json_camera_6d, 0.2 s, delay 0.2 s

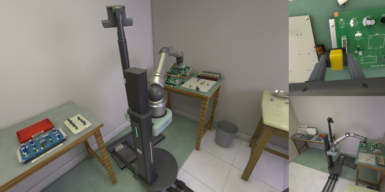R 395 -237 1470, 9 88 48, -74 -26 62, 39. Base. Camera 607, -8 -88 -47
{"arm": {"position": [0.395, -0.237, 1.470], "rotation": [-0.666, 0.406, -0.626, -0.741, -0.262, 0.618], "gripper": 0.039}, "base": [0.000, 0.000, 0.000]}

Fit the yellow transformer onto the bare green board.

{"arm": {"position": [0.316, -0.241, 1.540], "rotation": [-0.665, 0.406, -0.627, -0.742, -0.263, 0.617], "gripper": 0.000}, "base": [0.000, 0.000, 0.000]}
